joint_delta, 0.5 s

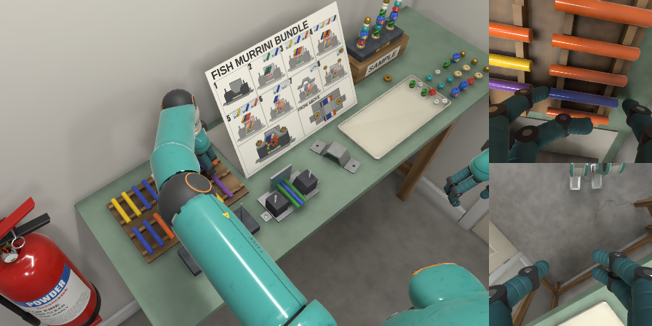R joints 87 64 -61 124 98 -95 -11, 362 -158 166, 0 0 -100, 0 100 0, 50, tips 0 -34 146, 12 33 147, -12 33 147. L joints 91 57 -106 45 -53 66 38, 606 397 33, 8 -14 -99, 77 63 -3, 62, tips 0 71 146, 12 -32 147, -12 15 123. Torso joints 481. Base. Camera -33 358 933, 57 -6 -82, -11 -99 0

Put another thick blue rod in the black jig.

R500500500500500500500501t500500500i500500500m500500500 L500501500501499499501491t500495500i500508500m500500500
